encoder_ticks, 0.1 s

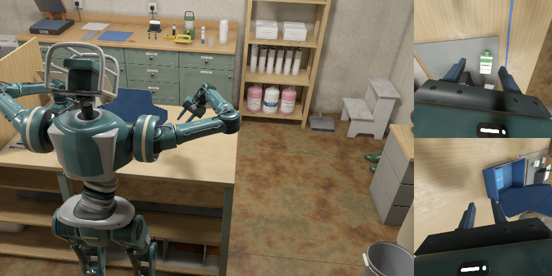R joints 105 69 -106 96 -52 74 -160, 454 -279 214, 0 58 -82, -1 82 58, 35. L joints 110 59 -121 97 97 -75 106, 474 341 134, 2 1 -100, -95 32 -2, 74. Torso joints 440. Base. Camera -1090 -533 1156, 83 7 -56, 10 -99 3
3246,2832,840,3136,1458,2885,225,35,3297,2719,674,3152,3156,1199,3252,74,440,0,0,2048

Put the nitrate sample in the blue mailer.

3247,2832,840,3134,1459,2887,226,35,3286,2739,643,3084,3171,1224,3254,74,439,0,0,2048
